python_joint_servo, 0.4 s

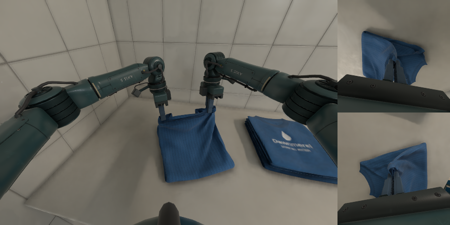R joints 95 21 -89 55 -86 103 111, 577 -184 983, -13 -6 -99, -97 -22 14, 4. L joints 91 12 -81 65 -82 97 -24, 528 26 979, -13 -13 -98, 97 21 -15, 5. Torso joints 358. Base. Head 0 36. Camera 117 0 1302, 81 0 -59, 0 -100 0
right.servo_j([1.665, 0.367, -1.559, 0.955, -1.499, 1.803, 1.943])
right.gripper.move(0.004)
left.servo_j([1.587, 0.217, -1.421, 1.131, -1.439, 1.687, -0.416])
left.gripper.move(0.005)
torso.move(0.358)
base.move(0.000, 0.000, 0.000)
head.move(0.002, 0.629)

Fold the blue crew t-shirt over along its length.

right.servo_j([1.716, 0.429, -1.535, 1.069, -1.472, 1.849, 2.002])
left.servo_j([1.635, 0.239, -1.393, 1.218, -1.410, 1.722, -0.340])
head.move(0.003, 0.629)
